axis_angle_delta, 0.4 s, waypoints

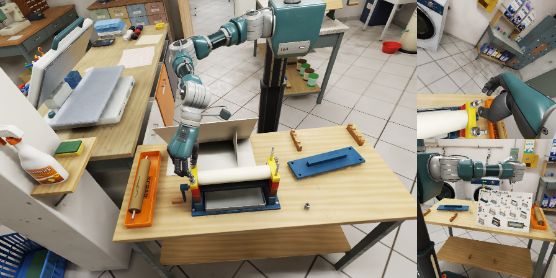R 670 -425 1099, 5 -2 -100, 90 -44 5, 33, tips 15 23 125, 24 71 126, 7 71 125, -10 40 66, -22 39 59. Base. Camera 1078 -307 1630, -70 -8 -71, -2 99 -10

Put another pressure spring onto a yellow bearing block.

position: -4.5 7.0 2.8; gripper: 3.5; thumb: 0.0 -0.1 0.0; index: 0.0 0.1 0.0; middle: 0.0 0.1 0.0; ring: 0.0 0.0 0.0; little: 0.0 0.0 0.0
base: 0.0 0.0 0.0
